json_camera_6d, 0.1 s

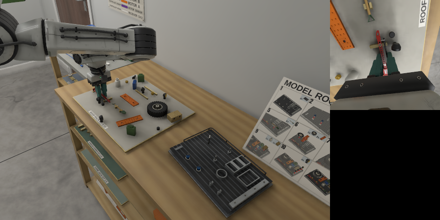R -302 -73 1109, -4 80 60, -76 37 -54, 16. Base. Camera 649, 3 -80 -60
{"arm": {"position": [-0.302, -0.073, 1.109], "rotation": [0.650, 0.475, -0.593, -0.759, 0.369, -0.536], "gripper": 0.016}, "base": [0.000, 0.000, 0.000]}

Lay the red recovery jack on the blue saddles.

{"arm": {"position": [-0.302, -0.078, 1.105], "rotation": [0.650, 0.476, -0.593, -0.759, 0.370, -0.536], "gripper": 0.008}, "base": [0.000, 0.000, 0.000]}
